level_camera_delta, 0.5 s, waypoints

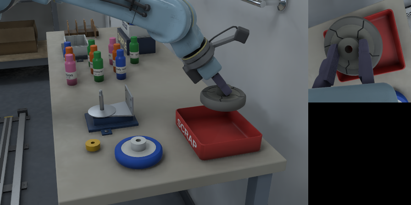R 150 312 716, 61 78 10, 16 0 -99, 31. Camera 435, 0 43 90, 100 0 0

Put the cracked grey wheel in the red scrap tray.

R499510500500500500469
